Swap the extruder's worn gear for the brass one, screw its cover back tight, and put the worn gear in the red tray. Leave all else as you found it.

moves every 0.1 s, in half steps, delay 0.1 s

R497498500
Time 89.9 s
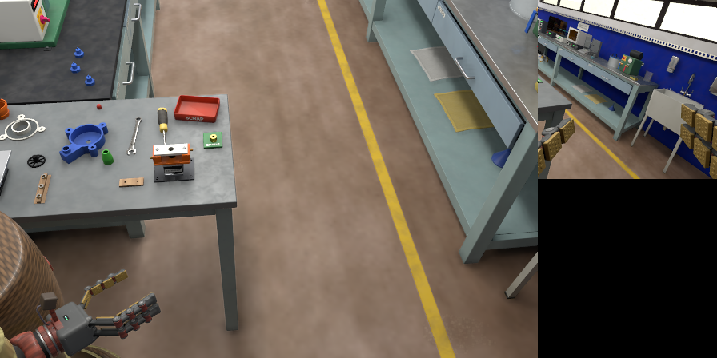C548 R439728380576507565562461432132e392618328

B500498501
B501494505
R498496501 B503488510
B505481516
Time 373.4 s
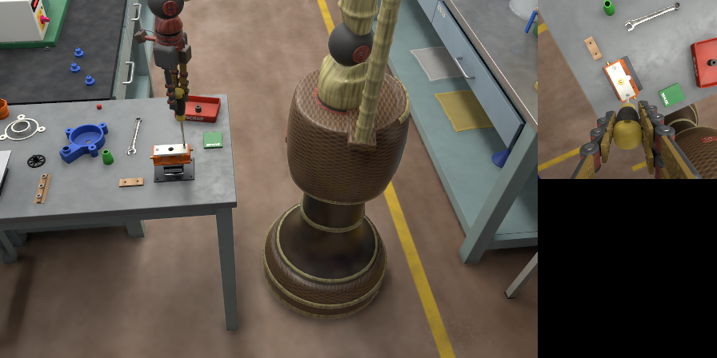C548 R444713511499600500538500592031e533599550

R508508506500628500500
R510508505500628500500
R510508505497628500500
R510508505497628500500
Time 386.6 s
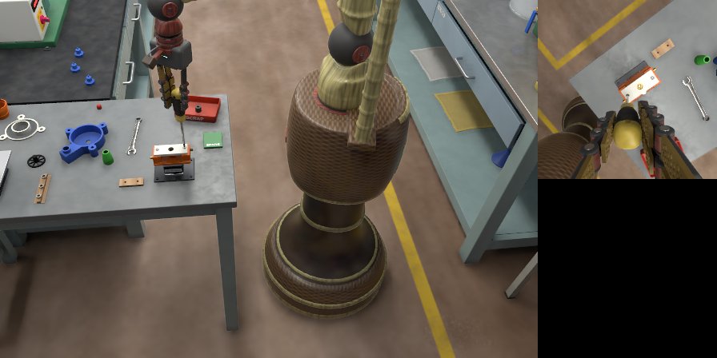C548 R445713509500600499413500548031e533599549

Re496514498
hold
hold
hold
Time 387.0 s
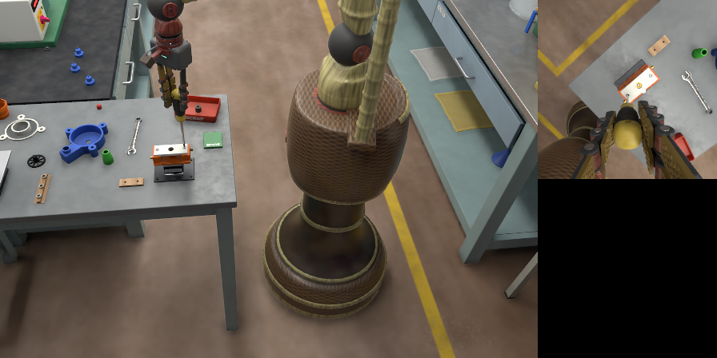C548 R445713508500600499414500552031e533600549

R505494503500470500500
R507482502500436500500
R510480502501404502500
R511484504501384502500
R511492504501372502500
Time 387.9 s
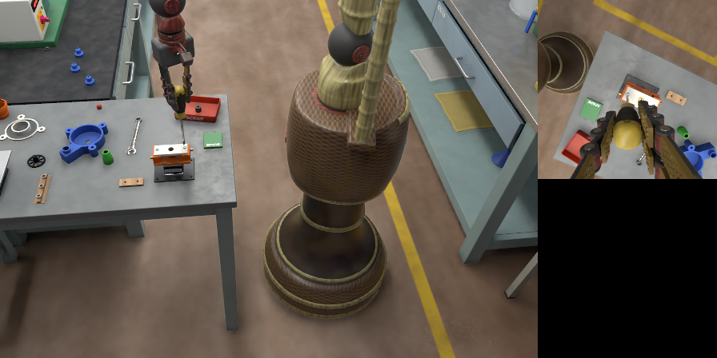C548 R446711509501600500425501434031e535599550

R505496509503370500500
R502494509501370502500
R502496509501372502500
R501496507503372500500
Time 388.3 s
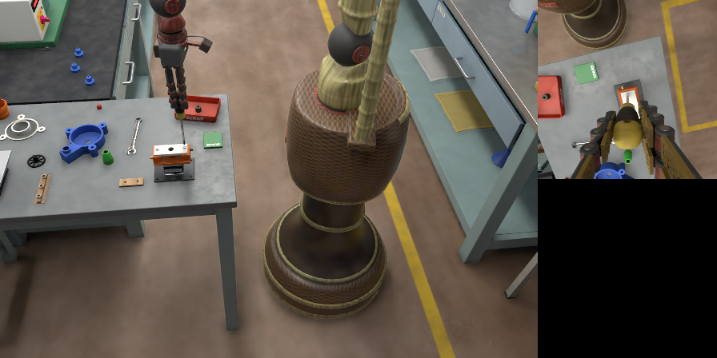C548 R447711510501600501505501400031e535599550

R501496507503370500500
R498496507503370500500
R497496505501370502500
R497496505501370502500
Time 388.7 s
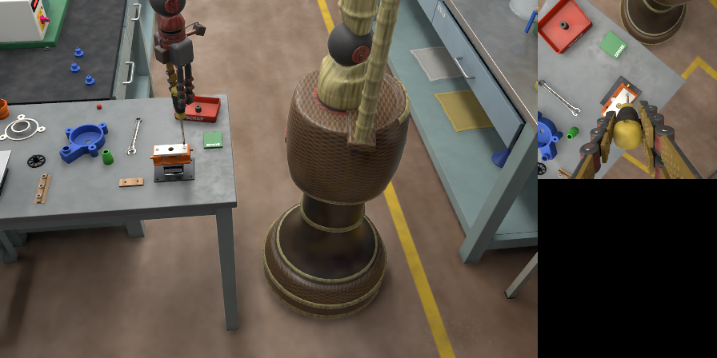C548 R446711511501600501581500441031e535599551

R495496504501370502500
R496496501503370503500
R496496498503370503500
R497496497501370502500
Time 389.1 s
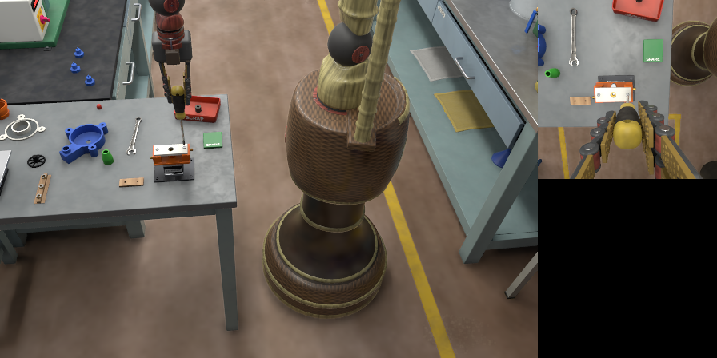C548 R445711511500600501597500526031e535599551

R499498498503372500500
R499500498503382500500
R500504497501400502500
R502502499500440500500
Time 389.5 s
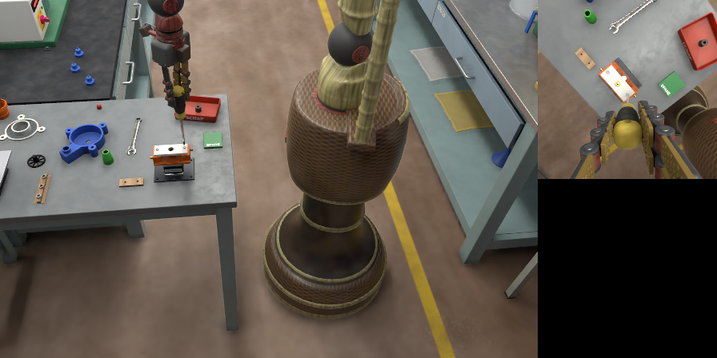C548 R444711511499600501542500591031e534599550

R504500502500476500500
hold
hold
R503504500
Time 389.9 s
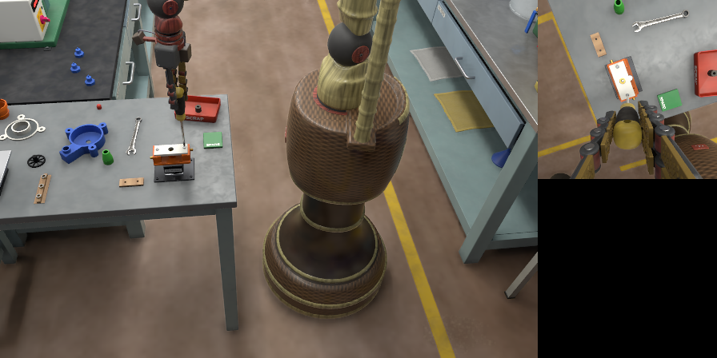C548 R444712510499600500517500599031e534599550

R503512500500506500500
R503512503500538500500
R504506505497578500500
R505506506497608500500
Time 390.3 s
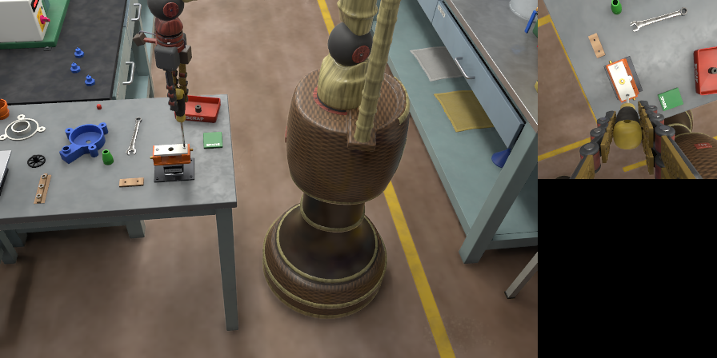C548 R444713510499600501525500597031e533599550

R506506508497624500500
R508506506497630500500
R510506505497632500500
R510506502497630500500
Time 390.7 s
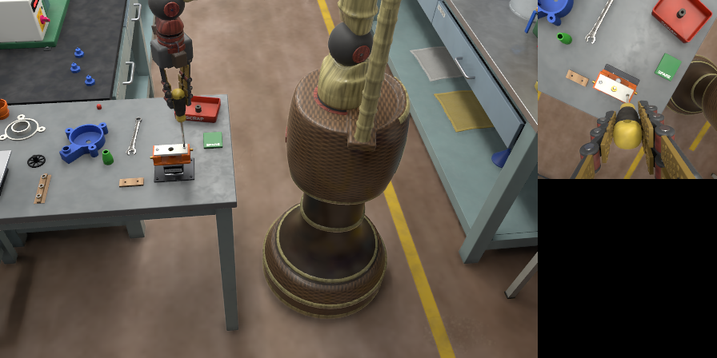C548 R445713511499600501587500549031e533599550

R510504502497630500500
R508504501497630500500
R508504501496632501500
R509504498497632500500
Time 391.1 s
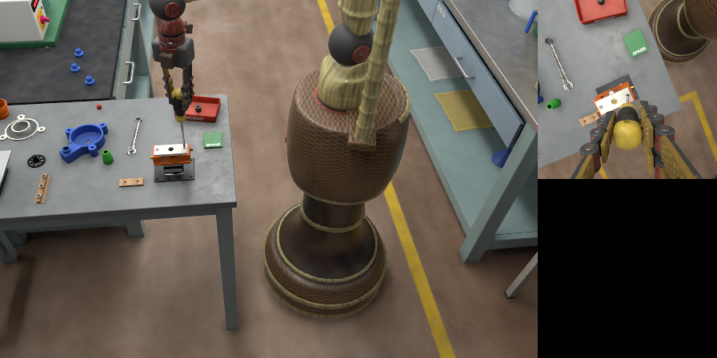C548 R446713511501600502593500464031e534599550

R509504498497632500500
R507504496497630500500
R505504496497630500500
R503504497497632500500
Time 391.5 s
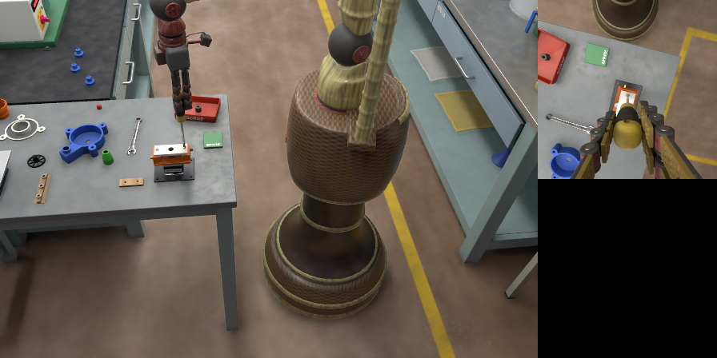C548 R447713510501600501530501405031e534599550

R502504496497632500500
R500502497497630500500
R500502497497630500500
R499502498497630500500
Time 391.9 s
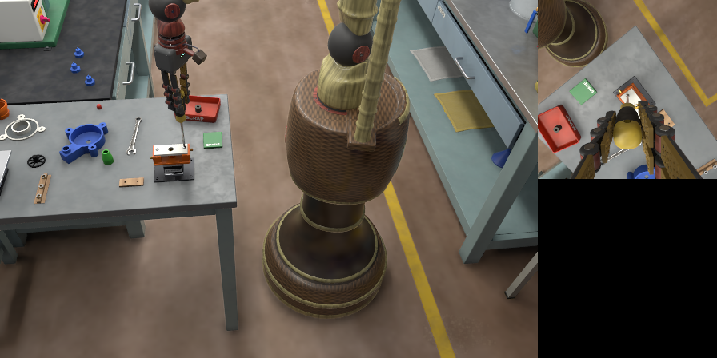C548 R447713509501600500444501417031e533599549

R497502500497630500500
R497502500497630500500
R497502503497628500500
R498502504497612500500
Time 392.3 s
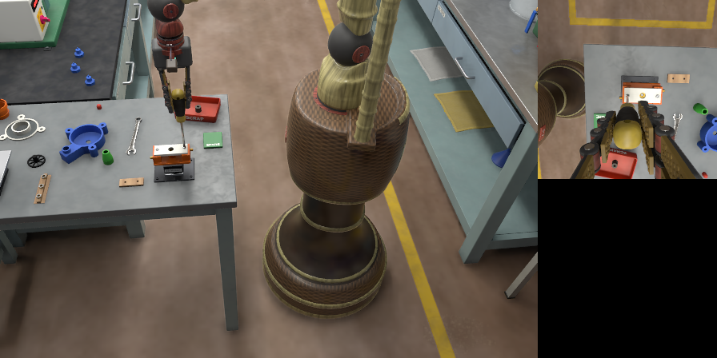C548 R445713508501600499400501492031e533599549

R500502503497588500500
R503502503498552501500
Re497514500
hold
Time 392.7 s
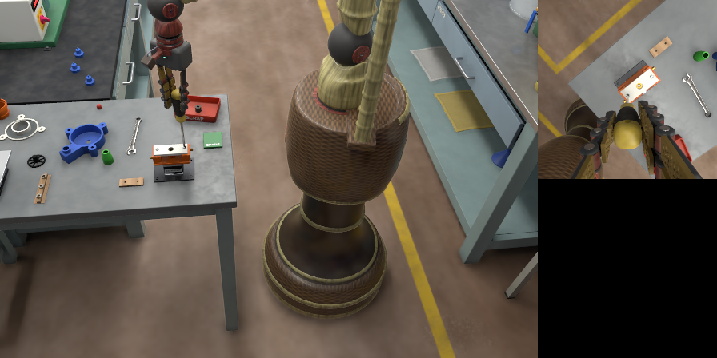C548 R445713508500600499414500551031e533599549

hold
hold
R504490502500468500500
R506480500500434500500
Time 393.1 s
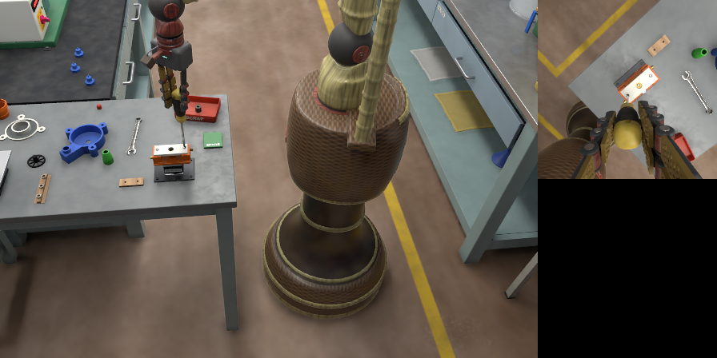C548 R445713508500600499415500552031e533600549

R508480501500402500500
R510486502501384502500
R510494505503374500500
R508496504503370500500
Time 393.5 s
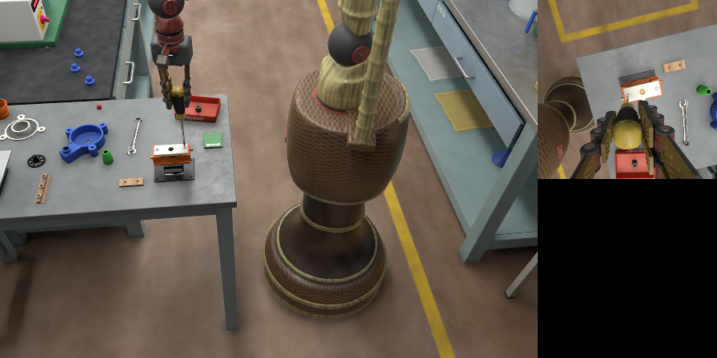C548 R446711508501600499400500495031e535599550

R507496505503370500500
R508496506501370502500
R506496508501370502500
R505496509503370500500
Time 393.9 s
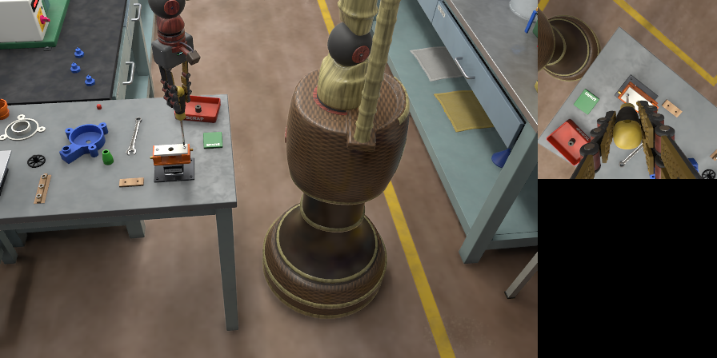C548 R447711509501600500441501419031e535599550

R502496509503370500500
R501496507503370500500
R501496507501370502500
R499496508501370502500
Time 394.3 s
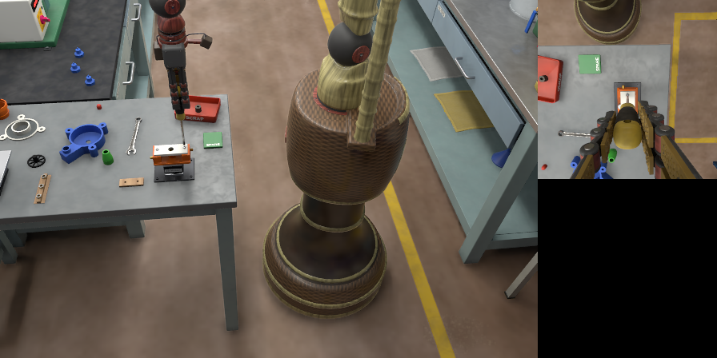C548 R447711510502600501527500404031e535599550

R499496508501372502500
R498496507503372500500
R495496504504370502500
R496496501503370503500
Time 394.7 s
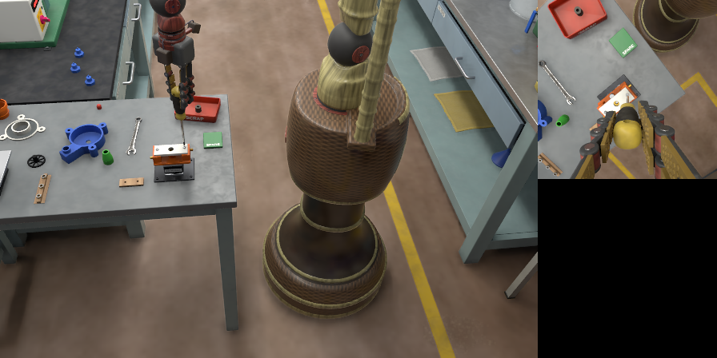C548 R446711511501600501592500460031e535599550

R496496501501370502500
R497496500501370502500
R497498500501370502500
R497504497501372502500
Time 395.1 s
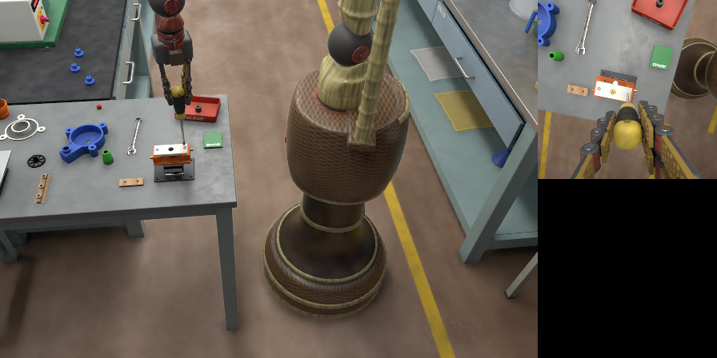C548 R445711511499600501588500547031e535599550

R500512497503382500500
R500518497503408500500
R503512500500478500500
R504506505497552500500
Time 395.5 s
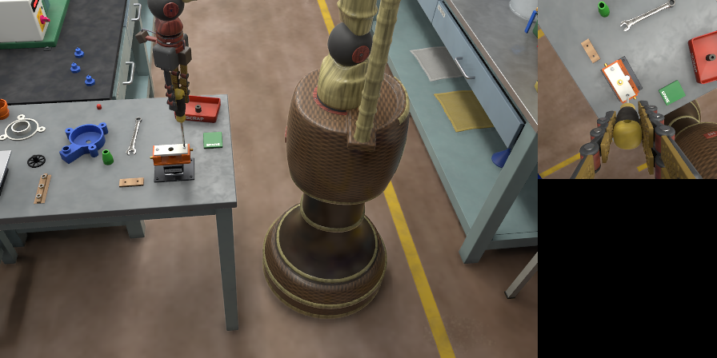C548 R444713510499600501529500596031e533599550

R506506508497604500500
R508506506497624500500
R508506504497632500500
R508506504497632500500
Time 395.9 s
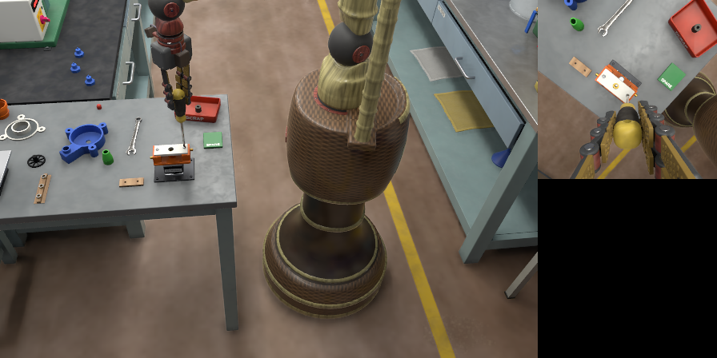C548 R445713511499600501573500568031e533599550

R508506504496632501500
R510506502496632501500
R510506502496632501500
R510506499496632501500
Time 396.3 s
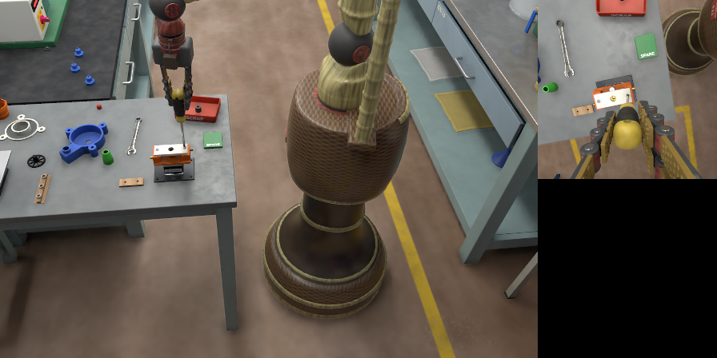C548 R446713511500600502599500485031e533599550

R509506498497632500500
R507506496497632500500
R505506496497632500500
R505506496496634501500
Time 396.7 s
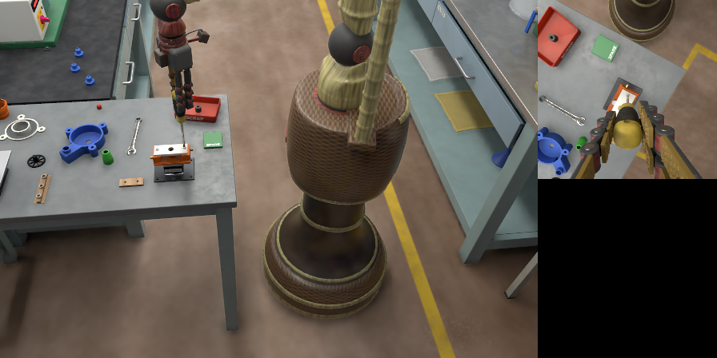C548 R447713510501600502551501414031e534599550

R503506497496634501500
R503506497496632501500
R500506497496632501500
R500506497497632500500
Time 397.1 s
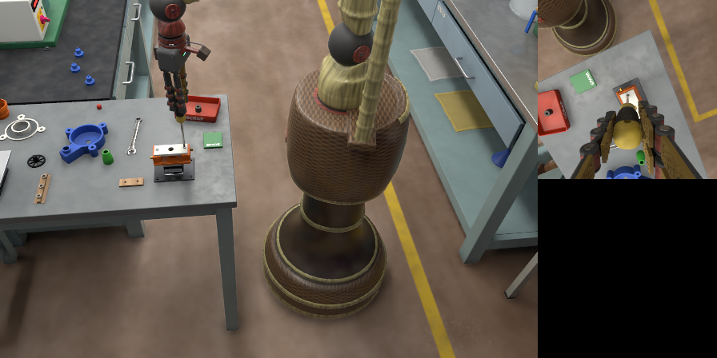C548 R447713509501600500464501407031e533599549

R499506498497632500500
R497506500497632500500
R498506501496632501500
R497506503496630501500
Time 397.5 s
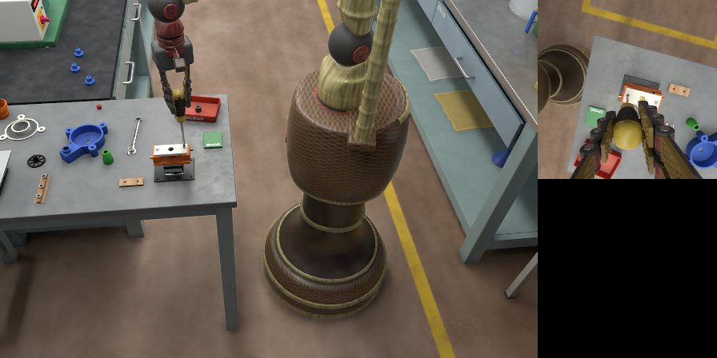C548 R446714508501600500405501469031e533599549

R500506503497614500500
R500506503497590500500
R501506502498552501500
R503506503498522501500
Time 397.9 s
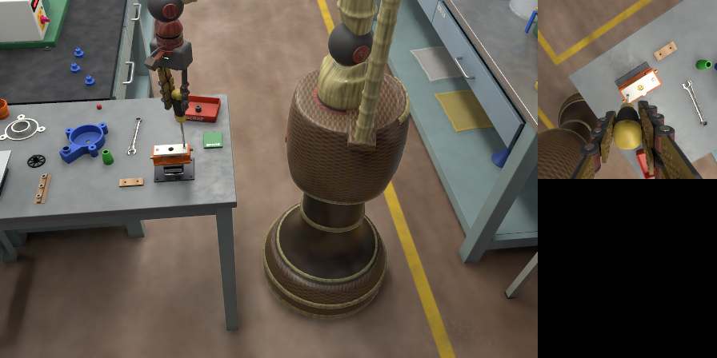C548 R445714508500600499410500544031e532599549

hold
hold
hold
R506492500498470501500
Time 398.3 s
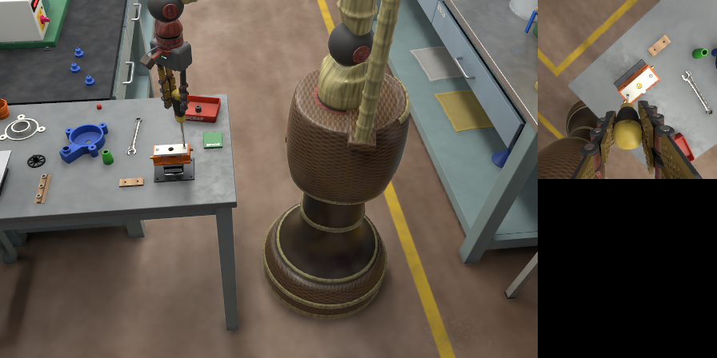C548 R445714508500600499414500552031e532599549

R508482501500436500500
R511480501501404502500
R513486502501384502500
R511492504501374502500
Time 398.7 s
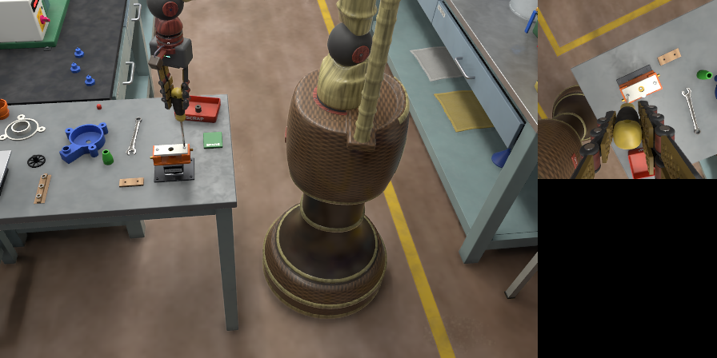C548 R445712508500600499401500517031e534599550

R510494505503370500500
R505496506503370500500
R505498506503370500500
R505496509503370500500
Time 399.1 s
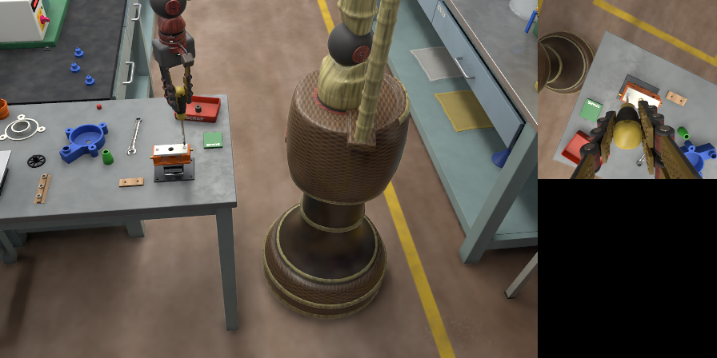C548 R447711509501600500425500434031e535598550

R505496509503370500500
R505494509503370500500
R502496509503370500500
R501496507501370502500
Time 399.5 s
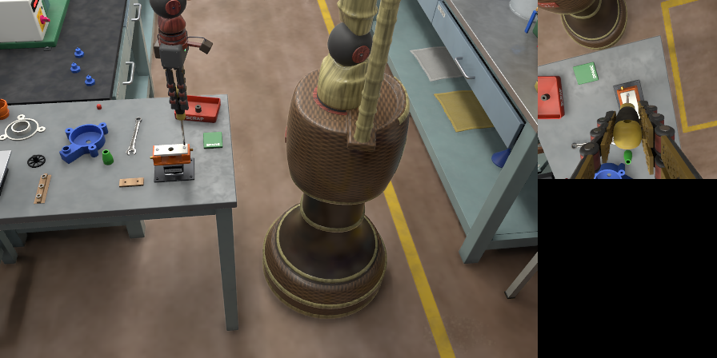C548 R447711510501600501504501400031e535598550

R498496507501370502500
R498496507503370500500
R497496505503370500500
R495496504503370500500
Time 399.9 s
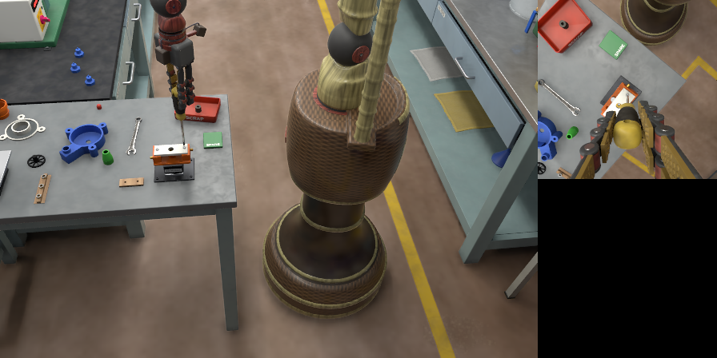C548 R447711511501600501581500441031e535598550

R494496502501370502500
R496496501501370502500
R497496500501370502500
R499498498501370502500
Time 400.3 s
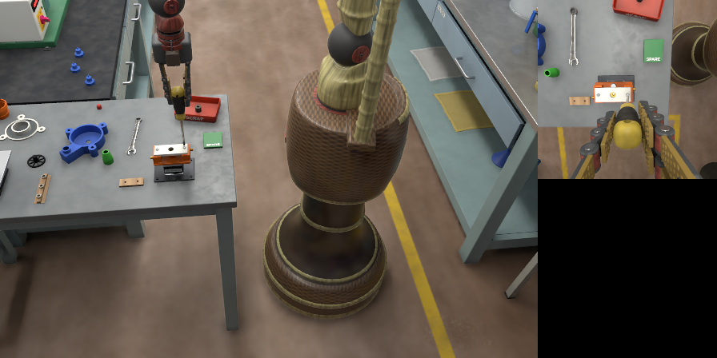C548 R445711511500600501596500527031e534598550

R499504498501372502500
R500512497501384502500
R500516497501408502500
R503512500500478500500
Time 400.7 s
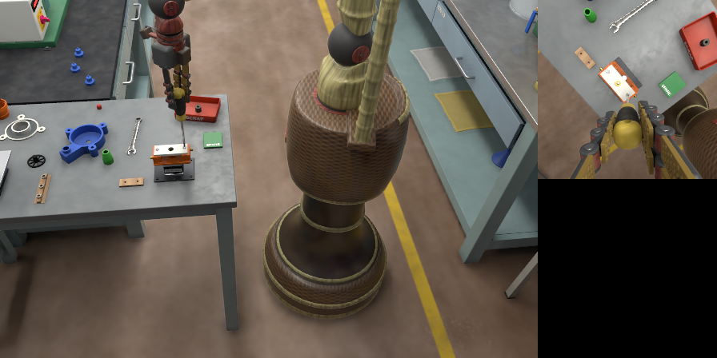C548 R444713510499600500542500591031e534599550

R504506505497552500500
R505506506497606500500
R508506506497624500500
R508506504497630500500
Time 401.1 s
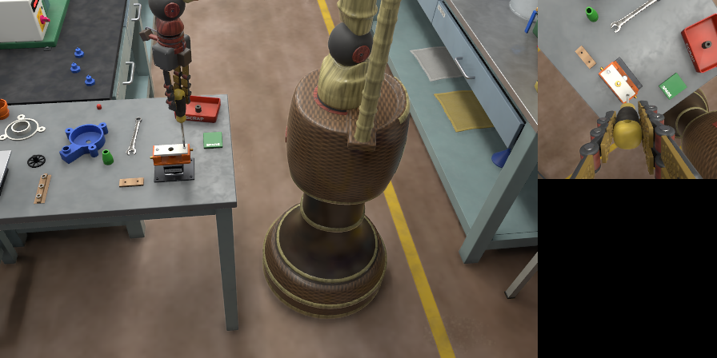C548 R444714511499600501557500582031e533599550

R510506505497632500500
R508506504496632498500
R510506502496632498500
R510506502497632500500
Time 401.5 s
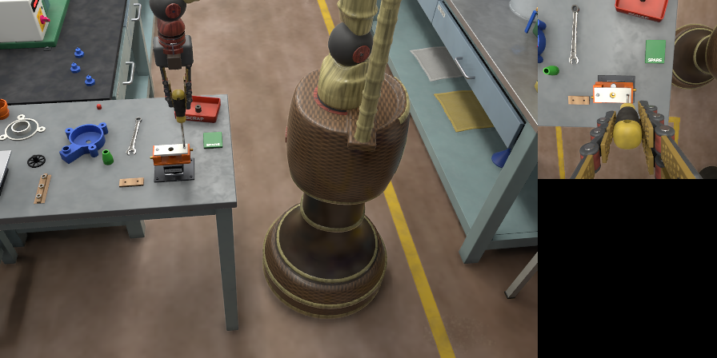C548 R446714511500600502600500508031e533599550

R510506499497632500500
R509506498497632500500
R509506498497634500500
R507506496497634500500
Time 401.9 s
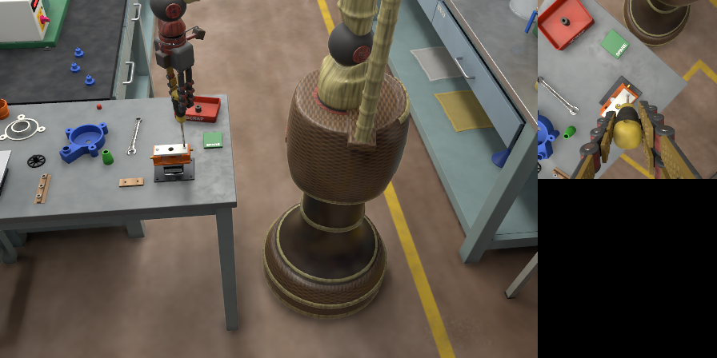C548 R447714511501600502569501427031e533599550

R506506498496632501500
R505506496497632500500
R503506497497632500500
R500506497497632500500
